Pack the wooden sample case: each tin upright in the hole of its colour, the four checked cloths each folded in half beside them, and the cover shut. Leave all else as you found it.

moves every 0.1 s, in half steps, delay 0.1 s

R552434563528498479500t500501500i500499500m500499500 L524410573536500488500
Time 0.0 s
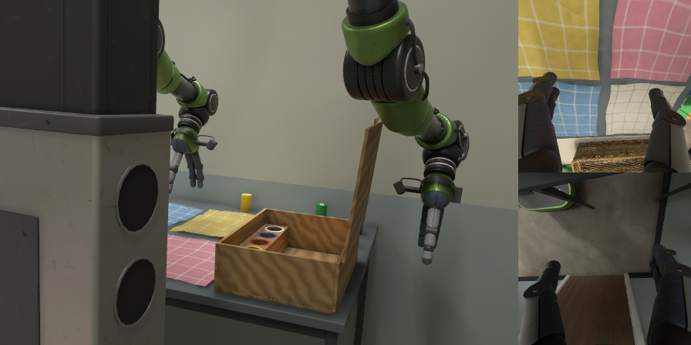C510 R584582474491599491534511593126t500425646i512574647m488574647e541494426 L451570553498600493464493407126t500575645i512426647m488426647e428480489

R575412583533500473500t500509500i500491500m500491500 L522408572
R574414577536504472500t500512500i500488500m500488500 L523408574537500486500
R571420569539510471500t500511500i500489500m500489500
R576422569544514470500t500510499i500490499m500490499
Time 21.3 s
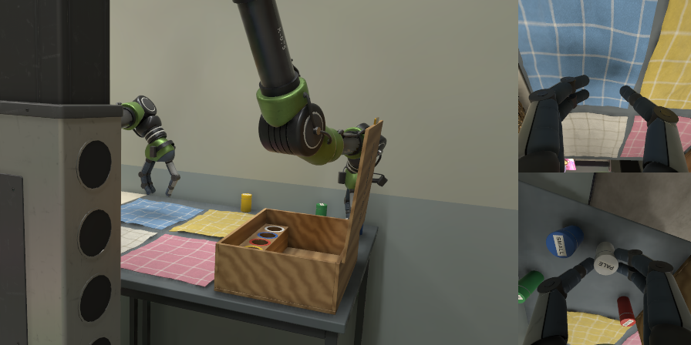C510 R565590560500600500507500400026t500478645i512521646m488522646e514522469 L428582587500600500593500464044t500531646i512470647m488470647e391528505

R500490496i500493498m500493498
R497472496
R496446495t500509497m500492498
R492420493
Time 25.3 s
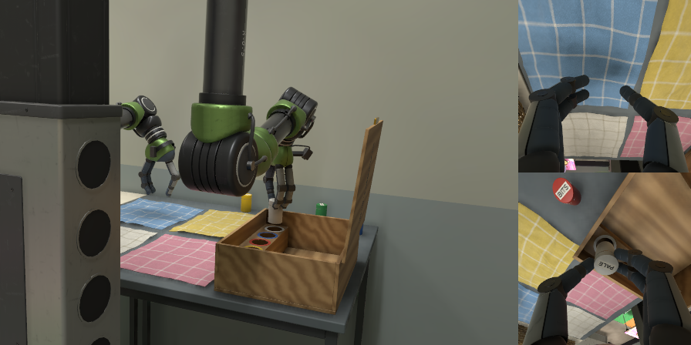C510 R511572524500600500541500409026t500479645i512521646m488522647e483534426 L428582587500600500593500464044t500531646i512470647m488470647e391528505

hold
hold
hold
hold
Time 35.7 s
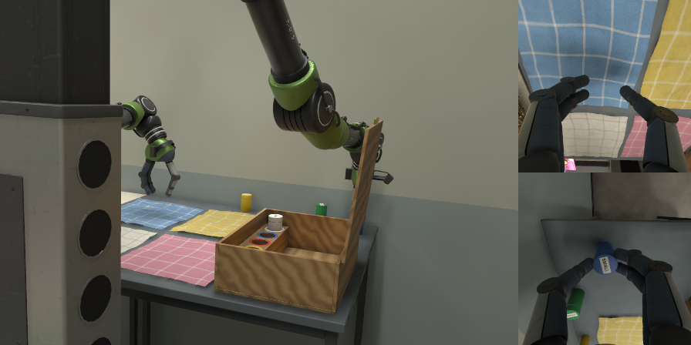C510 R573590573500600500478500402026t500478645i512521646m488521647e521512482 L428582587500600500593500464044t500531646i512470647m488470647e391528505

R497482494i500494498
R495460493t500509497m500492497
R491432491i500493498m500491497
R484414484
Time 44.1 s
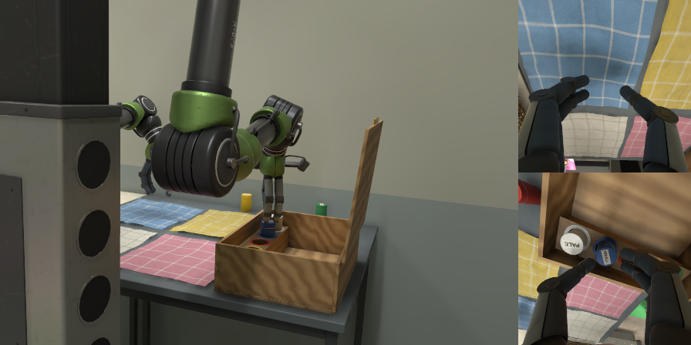C510 R507573511500600500516500401035t500478645i512530647m488531647e477531411 L428582587500600500593500464044t500531646i512470647m488470647e391528506

hold
hold
hold
R504488505500496500500t500487501i500503500m500503500
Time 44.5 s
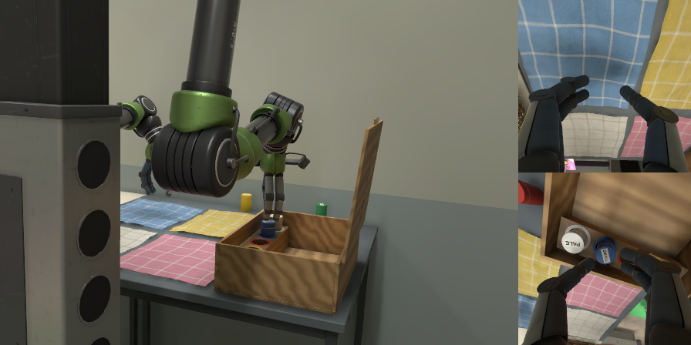C510 R507573511500600500516500401036t500478645i512531647m488531647e477531411 L428582587500600500593500464044t500531646i512470647m488470647e391528506

R512474516502492501500
R524468539502484501500t500489500i500503500
R539472558500478500500
R548482575501472498500
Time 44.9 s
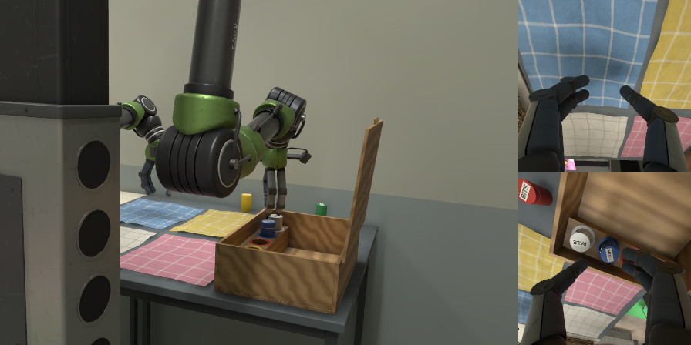C510 R509569515500600500521500402051t500466646i512533647m488533647e480533418 L428582587500600500593500464044t500531646i512470647m488470647e391528506

R552492584500470500500
R554498587500470500500
R554500587502470501500
R554500587502468501500
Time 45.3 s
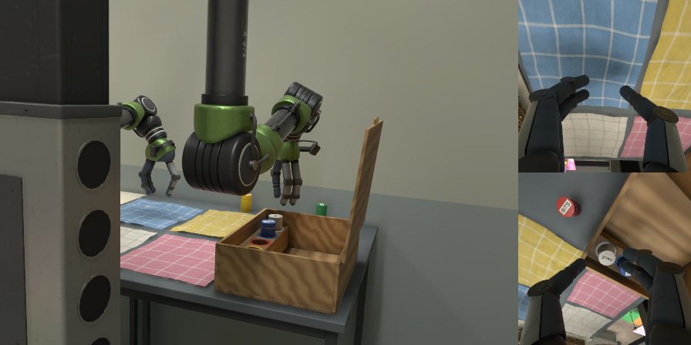C510 R517567529500600500537500407052t500465646i512534647m488533647e488534436 L428582587500600500593500464044t500531646i512470647m488470647e391528505

R552504584502468501500
R547522576500474500500
R539542563501480498500
R525554541
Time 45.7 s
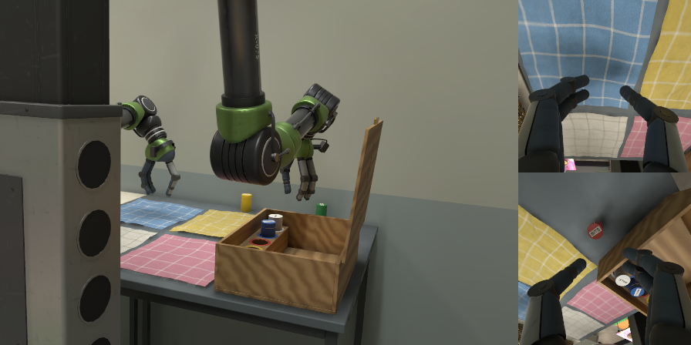C510 R526569544500600500552500415052t500465646i512534647m488533647e496532451 L428582587500600500593500464044t500531646i512470647m488470647e391528505

R514552519503494499500
R506538506
hold
hold
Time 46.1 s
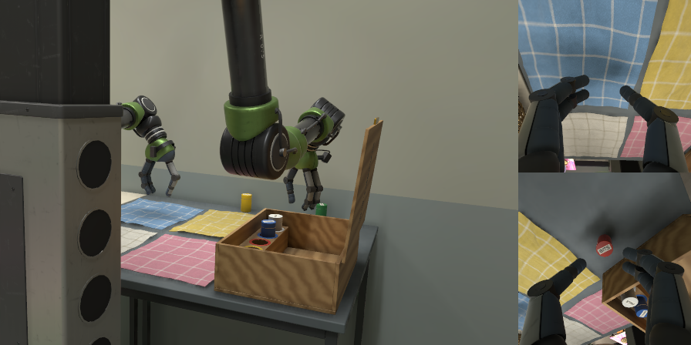C510 R528577548500600500556500417052t500465646i512534647m488533647e497531453 L428582587500600500593500464044t500531646i512470647m488470647e391528505

hold
hold
hold
hold
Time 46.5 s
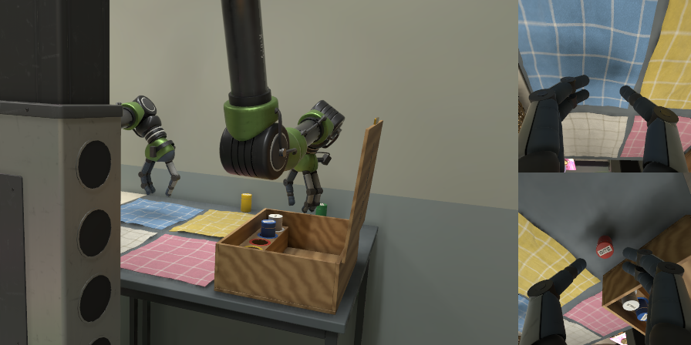C510 R528577548500600500556500417052t500465646i512534647m488533647e497531453 L428582587500600500593500464044t500531646i512470647m488470647e391528505

hold
hold
hold
R501508498
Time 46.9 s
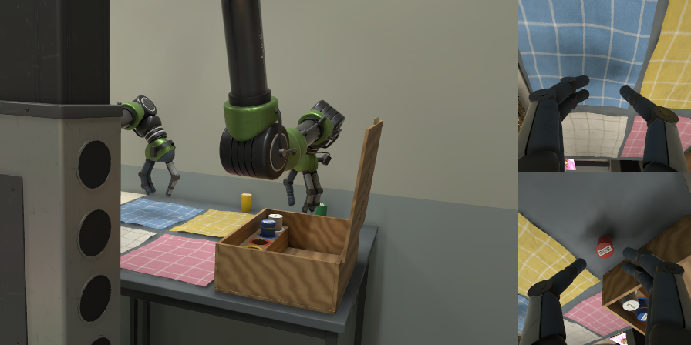C510 R528577548500600501556500417052t500465646i512534647m488533647e497531453 L428582587500600500593500464044t500531646i512470647m488470647e391528505

R501518498
R501532498
R502542497
R502550497
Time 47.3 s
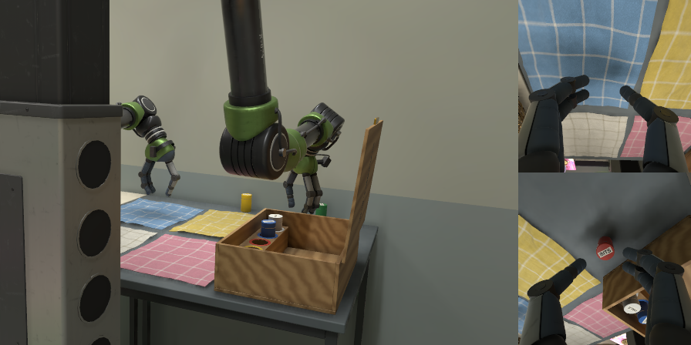C510 R528580548500600500556500417052t500465646i512534647m488533647e497531453 L428582587500600500593500464044t500531646i512470647m488470647e391528505

R502550497499500502500
R502544497
R502534497
R502522497
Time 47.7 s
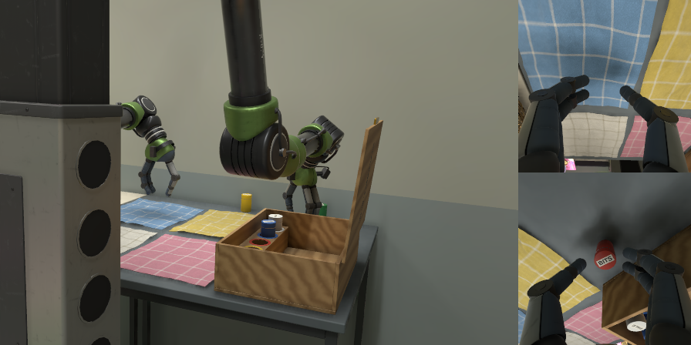C510 R528588548499600500556500417052t500465646i512534647m488533647e497531453 L428582587500600500593500464044t500531646i512470647m488470647e391528505

hold
hold
hold
Rt500504500i500496500m500495500
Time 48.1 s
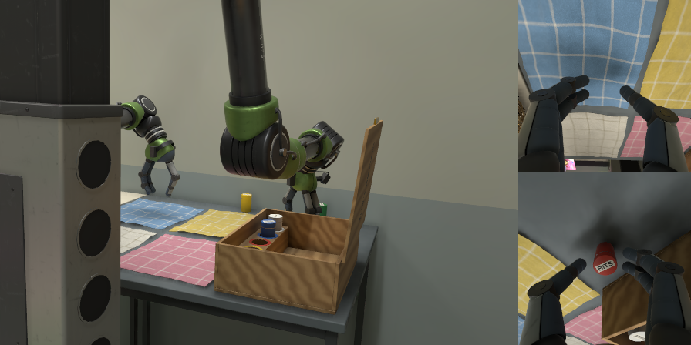C510 R528590548499600500556500417052t500465646i512534647m488533647e497531453 L428582587500600500593500464044t500531646i512470647m488470647e391528505

Rt500505500i500495500
Rt500505500i500495500m500495500
Rt500505500i500495500m500494500
Rt500505500i500495500m500494500
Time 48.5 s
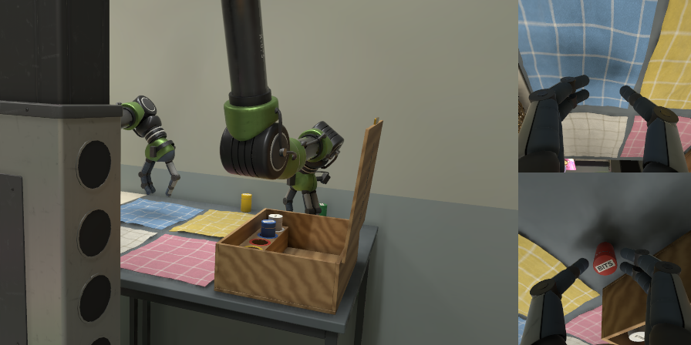C510 R528590548499600500556500417042t500469646i512529647m488528647e497531453 L428582587500600500593500464044t500531646i512470647m488470647e391528505

Rt500505500i500495500m500494500
Rt500505500i500495500m500494500
Rt500505500i500495500m500494500
Rt500505500i500495500m500494500
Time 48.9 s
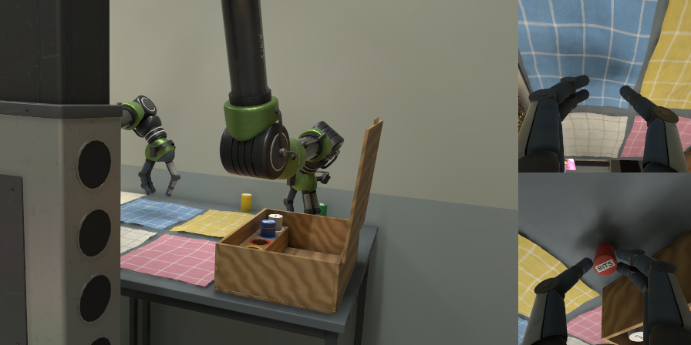C510 R528590548499600500556500417030t500475646i512523647m488522647e497531453 L428582587500600500593500464044t500531646i512470647m488470647e391528505

Rt500500499i500495500m500499499
Rt500499500i500495500
Rt500502500i500499500m500497499
Rt500508498i500498499m500494499
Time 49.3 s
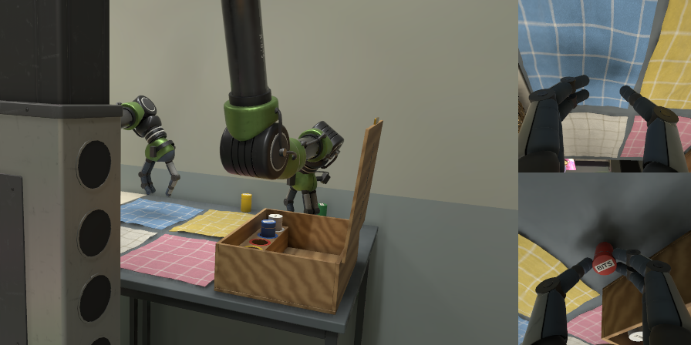C510 R528590548499600500556500417028t500474646i512519647m488521647e497531453 L428582587500600500593500464044t500531646i512470647m488470647e391528505

Rt500512497i500496498m500492498
Rt500512496i500494497m500491497
Ri500493498m500490497
hold
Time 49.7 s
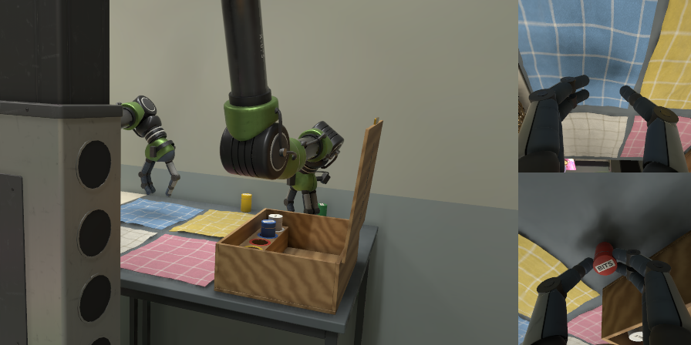C510 R528590548499600500556500417026t500477645i512519646m488521647e497531453 L428582587500600500593500464044t500531646i512470647m488470647e391528505

Ri500493498m500489497
hold
Ri500492498
hold
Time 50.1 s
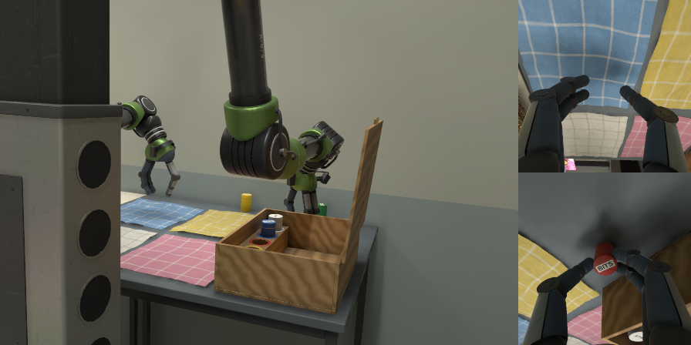C510 R528590548499600500556500417025t500478645i512519646m488521647e497531453 L428582587500600500593500464044t500531646i512470647m488470647e391528505

R499492497t500511497
R499474497
R499448497
R502422497499500497500
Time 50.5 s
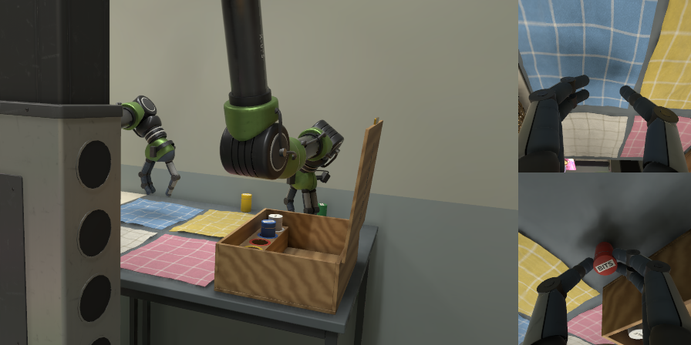C510 R528587548499600500556500417025t500477645i512519647m488521647e497531453 L428582587500600500593500464044t500531646i512470647m488470647e391528505

R499404490
R492396477500504500500
R482404458500510500500
R472416439500518500500
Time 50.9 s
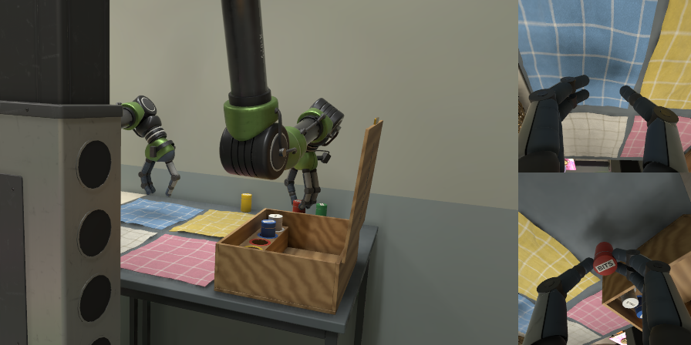C510 R527572547500600500555500416025t500477645i512519647m488521647e496532451 L428582587500600500593500464044t500531646i512470647m488470647e391528505

R463434422500522500500
R456454410500524500500
R454474401499524502500
R452492398499524502500
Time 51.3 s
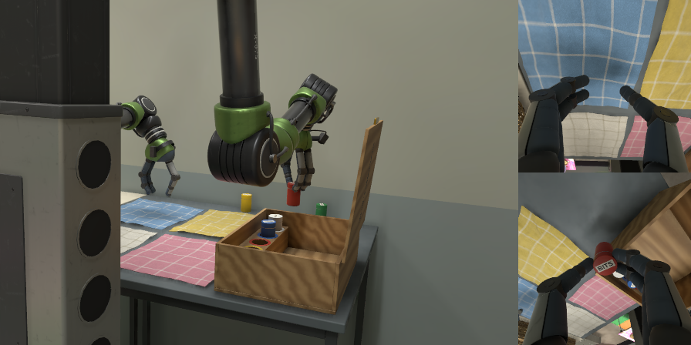C510 R521561534501600500544500410025t500477645i512519647m488521647e490534439 L428582587500600500593500464044t500531646i512470647m488470647e391528505

R453502396499524502500
R453506396500524500500
R451506395500524500500
R451508395500524500500
